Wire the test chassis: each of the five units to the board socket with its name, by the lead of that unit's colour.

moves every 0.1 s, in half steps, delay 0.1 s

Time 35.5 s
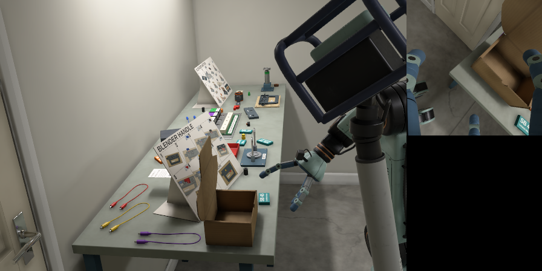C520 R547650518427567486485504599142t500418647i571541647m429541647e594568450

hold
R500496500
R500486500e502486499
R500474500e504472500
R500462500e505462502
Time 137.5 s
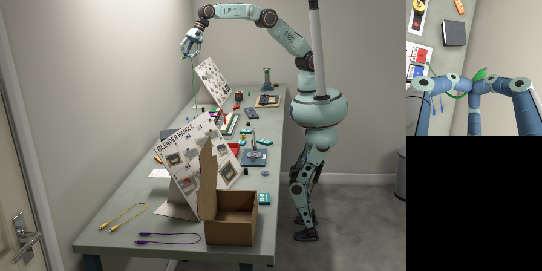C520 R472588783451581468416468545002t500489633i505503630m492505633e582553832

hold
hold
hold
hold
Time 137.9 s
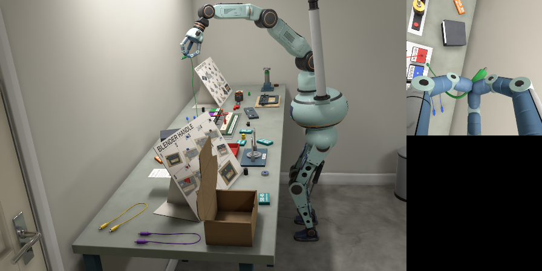C520 R472588783451581468416468545002t500489633i505503630m492505633e582553832

hold
hold
hold
hold
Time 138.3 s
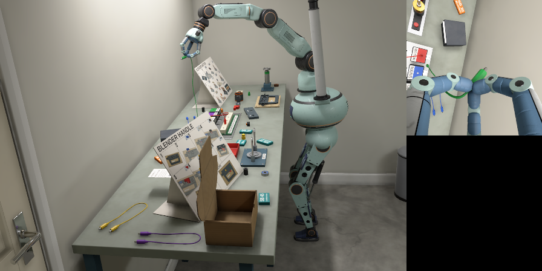C520 R472588783451581468416468545002t500489633i505503630m492505633e582553832

hold
hold
hold
hold
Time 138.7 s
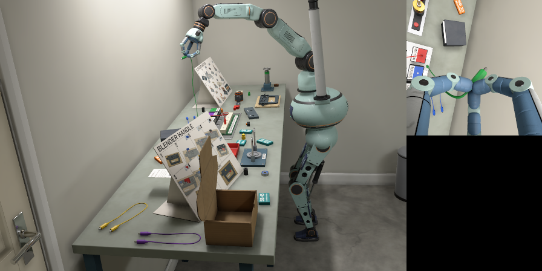C520 R472588783451581468416468545002t500489633i505503630m492505633e582553832

R518494510499506498500
R533488520498514495500
R545474521494518492500
R545464517493522490500
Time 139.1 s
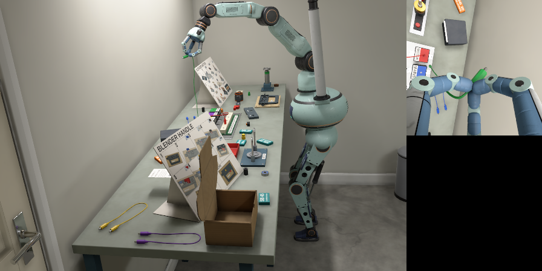C520 R476586786451582470419471551002t500489633i505503630m492505633e589547835

R549452515492522488500
R555446514492520488500
R568446515492520488500
R580450516492520486500
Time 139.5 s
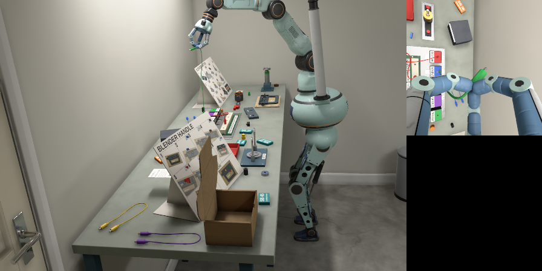C520 R486577789453583472425479563002t500489633i505503630m492505633e595542837

R591458516492520486500
R595468511492518486500t500506496i495497497m509495494
R600478507492518486500i494497496m510495493
R598486503491518484500m510494493
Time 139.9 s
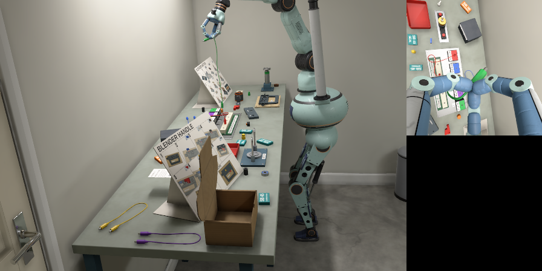C520 R507567792457586473435491576002t500489633i505502630m492505633e615532844

R602496497491516484500t500507495i493497496m510494492
R601504495491516484500
R601512491490516483500
R598520488492516482500
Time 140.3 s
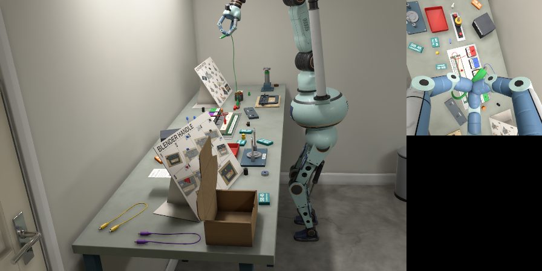C520 R527566791461588472444502583001t500489633i505502630m492505633e627528849

R595530487492518482500
R586538487491518480500
R576550489490520478500
R562562491490520478500
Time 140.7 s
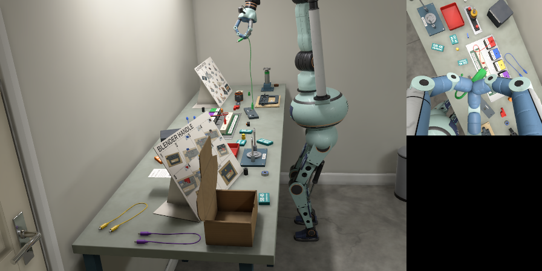C520 R550574788470591470459516590001t500489633i505502630m492505633e640526857

R550576495491520476500
R538586502493522475500
R523596507492522473500
R510598513492522473500
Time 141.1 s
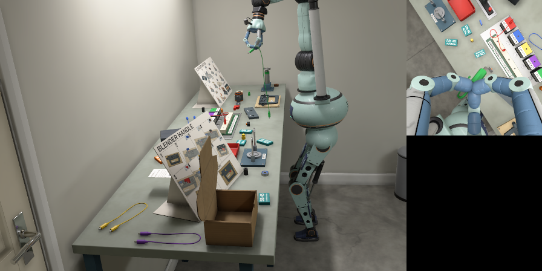C520 R560588787479593469475526593001t500489633i505502630m492505633e643526859

R492590517493522470500
R481580520495522469500
R467570524495520469500t500506496i495498497m509495493
R457558526495518469500t500505497i496498498m508496495
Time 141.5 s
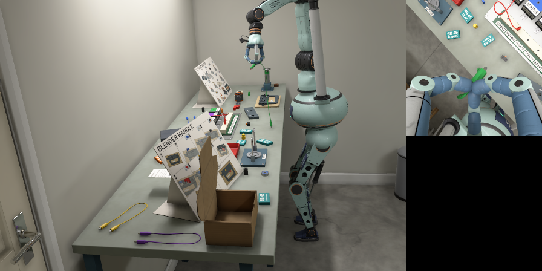C520 R559610791496594466501535594001t500489633i505502630m492505633e633527853

R445550529494518468500
R440546532494516468500
R435546532494514468500m508495494
R431548532493512466500
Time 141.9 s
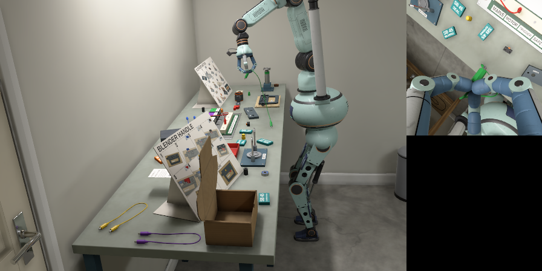C520 R550620797512591461519537591001t500489633i505502631m492505633e619530848

R430552530495510465500
R436556527495510465500
R444566521494510468500
R449576519496508471500
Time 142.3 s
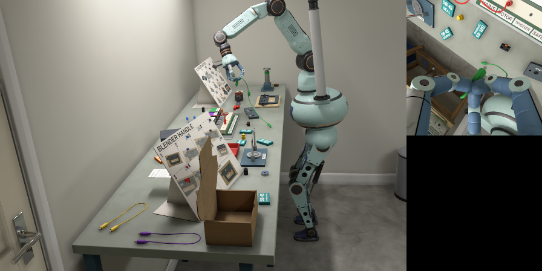C520 R536630803531584455536533587001t500489633i505502631m492505633e594542846

R456584514497506479500
R461594511498504486500
R467598509499502494500t500506496i494498497m509495493
R471598509t500507495i494497496m510494492
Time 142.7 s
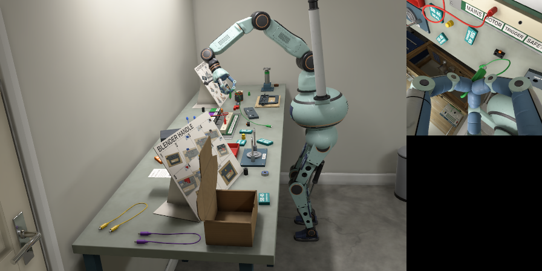C520 R526648806544575451545529584001t500489633i505502631m492505633e575559847

R475596507500500500500t500508495i493497495m511494492
R481588507
R490556502t500507496i494497497m509494493
R498516501t500507495i493497496m510494492
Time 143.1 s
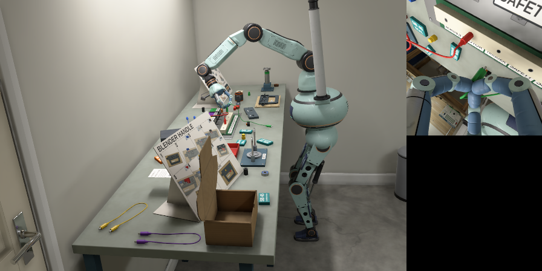C520 R521671808545574451546528584001t500489633i505502631m492505634e564575847

Ri494497496
Rt500506496i495498497m509495494
hold
hold
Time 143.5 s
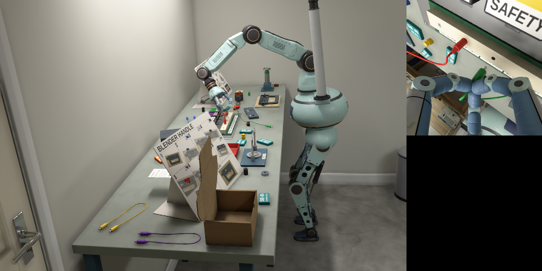C520 R521671808544575451546529584001t500489633i505502631m492505634e564574847

hold
hold
hold
hold
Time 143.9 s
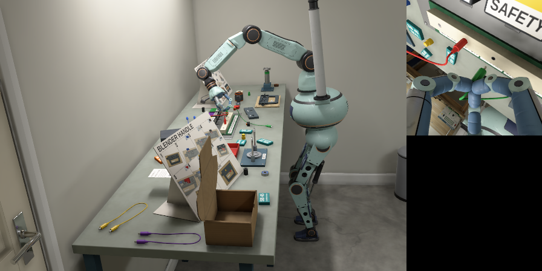C520 R521671808544575451546529584001t500489633i505502631m492505634e564574847

hold
hold
hold
R495508502
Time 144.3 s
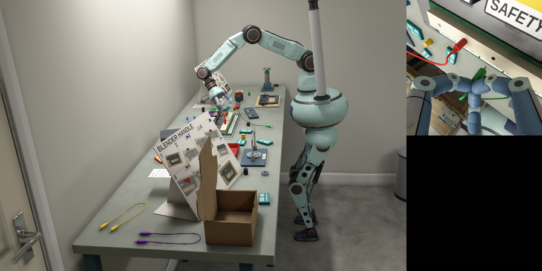C520 R521671808544575451546529584001t500489633i505502631m492505634e564574847

R491516504
R489520505
R493518503
R503514501
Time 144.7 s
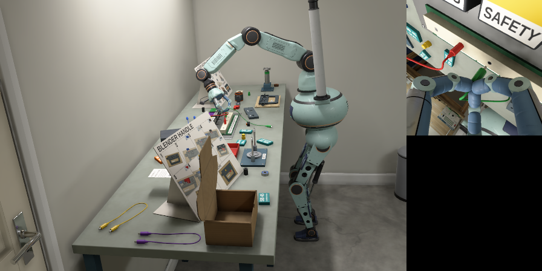C520 R519675809544575451546528584001t500489633i505502631m492505634e562578847

R508512498
R510510498
R510508498
R504508498
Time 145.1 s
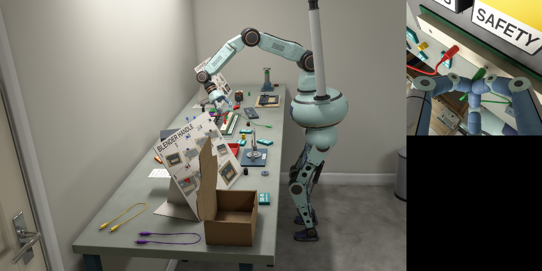C520 R520677809544575451546529584001t500489633i505502631m492505634e562578847

R500510500
hold
Rt500507495i493497496m510494492
Rt500508495i493496495m511493491
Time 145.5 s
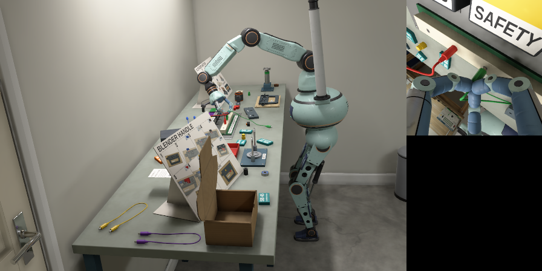C520 R521678809544575451546529584001t500489633i505502631m492505634e562578847

Ri492496495
R500506500t500509493i491495493m513492489
R500510500t500513490i487493489m517490484
R500514500i486493488m518489484
R498518501
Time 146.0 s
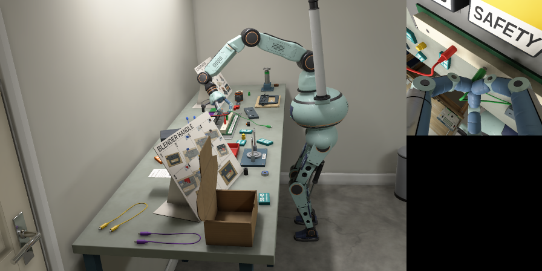C520 R521678809544575450546529584001t500489633i504502631m492505634e562578847

R498520501
R496518500
R494514501
hold
